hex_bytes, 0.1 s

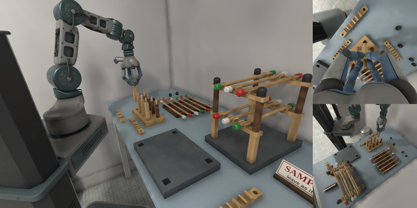R -163 223 944, 1 100 0, 90 -1 44, 13, tips 0 -15 157, 16 0 157, 0 17 157, -16 0 157. Base. Camera 431, -4 37 93, 100 10 0

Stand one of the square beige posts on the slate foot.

78F7A973B800800800FFF800800800800800800800800800800800800800800800
